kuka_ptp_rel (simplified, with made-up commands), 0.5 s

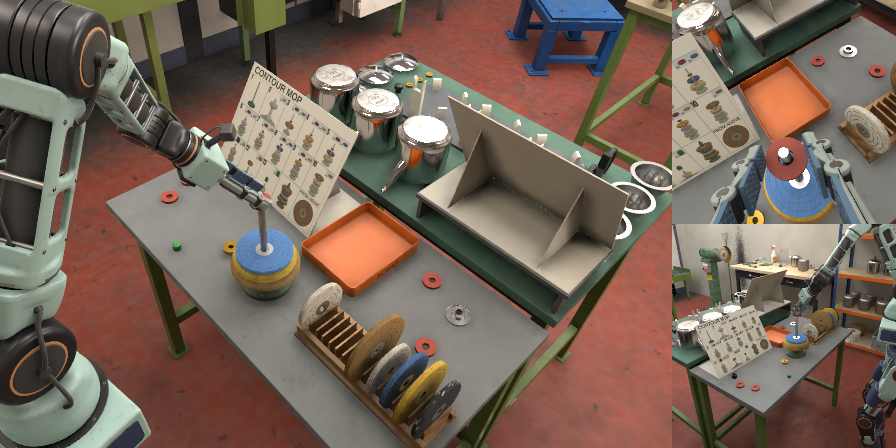R joints -3 26 28 122 -83 44 124, 543 94 285, 56 -32 -77, -49 -87 0, 44. Torso joints 435. Base. Camera -34 -514 1046, 57 40 -71, 61 -79 4

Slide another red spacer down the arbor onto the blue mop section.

PTP_REL {A1 -2.09, A2 9.82, A3 -2.41, A4 0.57, A5 -13.17, A6 1.22, A7 13.85}
GRIP(34.4)
